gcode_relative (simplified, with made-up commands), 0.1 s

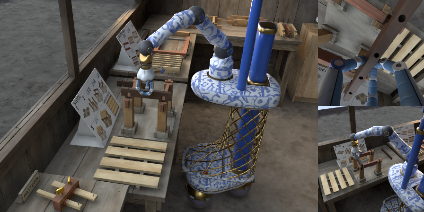R 448 387 1012, 0 -3 -100, 2 100 -3, 11, tips 0 -19 145, 6 9 141, -5 9 141. Base. Camera 171 1790 1816, 12 -84 -53, -99 -16 3

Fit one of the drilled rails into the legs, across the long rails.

G91 G1 X1.1 Y-0.3 Z-2.1 A0.0 B0.0 C0.0 S0.0
